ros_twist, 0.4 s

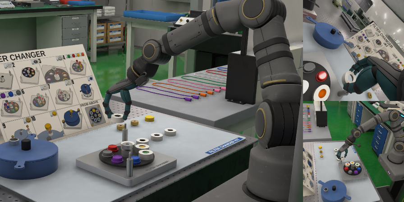R 557 -17 131, 1 -1 -100, 96 27 1, 31, tips 13 16 105, 20 60 106, 5 60 105. Base. Camera -357 995 537, 60 -76 -26, -78 -63 4

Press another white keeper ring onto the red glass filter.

twist: {linear: {x: -0.042, y: 0.077, z: -0.095}, angular: {x: 0.00, y: 0.00, z: 0.30}}
gripper: {position: 0.016}
thumb: {thumb_x: 0.000, thumb_y: -0.004, thumb_z: 0.000}
index: {index_x: 0.000, index_y: 0.000, index_z: 0.000}
middle: {middle_x: 0.000, middle_y: 0.000, middle_z: 0.000}
cmd_vel: {linear: {x: 0.000, y: 0.000}, angular: {z: 0.000}}
